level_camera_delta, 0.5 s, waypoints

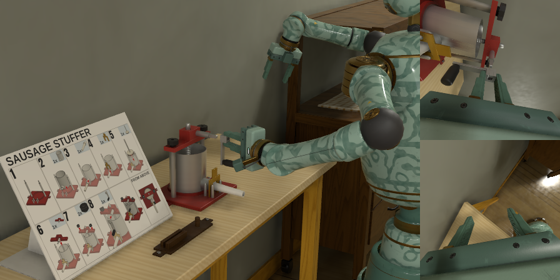R 240 519 2320, -30 94 15, 93 25 29, 71. L 53 550 1686, -63 0 78, 0 -100 0, 19. Base. Camera 727, 0 31 95, 100 0 0

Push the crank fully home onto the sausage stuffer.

R499501500 L491500507500500500481 B500500500
